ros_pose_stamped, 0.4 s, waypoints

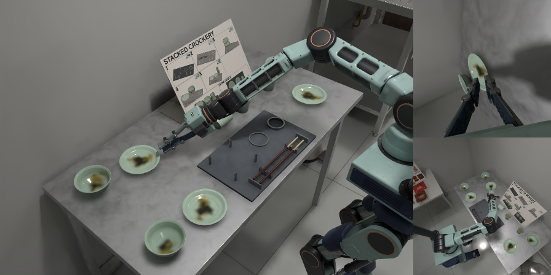R 643 441 57, 36 76 -53, -23 -48 -85, 16. Base. Camera -219 977 1041, 56 -47 -69, -66 -75 -2
pose: {position: {x: 0.6435, y: 0.4406, z: 0.0572}, orientation: {x: -0.854, y: 0.193, z: -0.106, w: 0.472}}
gripper: {position: 0.0156}
base: {forward: 0.0000, left: 0.0000, turn_left: 0.000}

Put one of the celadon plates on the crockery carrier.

pose: {position: {x: 0.6516, y: 0.4534, z: 0.0349}, orientation: {x: -0.854, y: 0.192, z: -0.107, w: 0.472}}
